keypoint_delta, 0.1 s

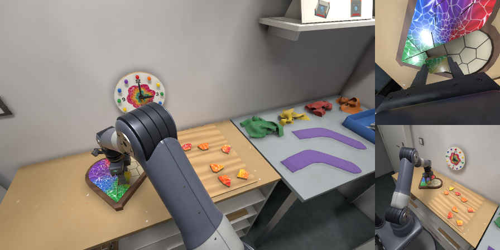R -277 639 440, 1 100 -1, -18 1 98, 52. Base. Camera 709, 0 63 78, 100 0 0

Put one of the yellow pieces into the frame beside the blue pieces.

R485505501503500512497500490 B500500500
